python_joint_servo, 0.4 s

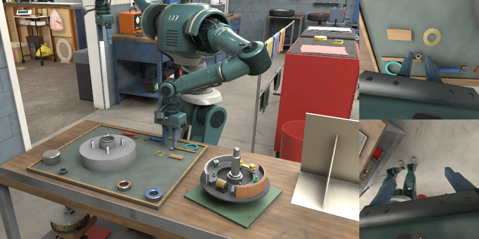R joints -4 123 21 131 -55 80 -135, 302 -287 1188, 0 0 -100, 0 -100 0, 110. L joints 59 82 -92 128 -115 68 77, 291 329 901, 0 1 -100, 42 -91 0, 28. Torso joints 487. Base. Camera 810 1270 1444, -47 -79 -39, -86 51 0
right.servo_j([-0.064, 2.145, 0.370, 2.281, -0.955, 1.400, -2.357])
right.gripper.move(0.110)
left.servo_j([1.033, 1.423, -1.603, 2.240, -2.014, 1.192, 1.341])
left.gripper.move(0.028)
torso.move(0.487)
base.move(0.000, 0.000, 0.000)

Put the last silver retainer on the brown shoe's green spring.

right.servo_j([-0.068, 2.148, 0.371, 2.280, -0.954, 1.398, -2.357])
left.servo_j([0.992, 1.394, -1.623, 2.185, -2.043, 1.139, 1.342])
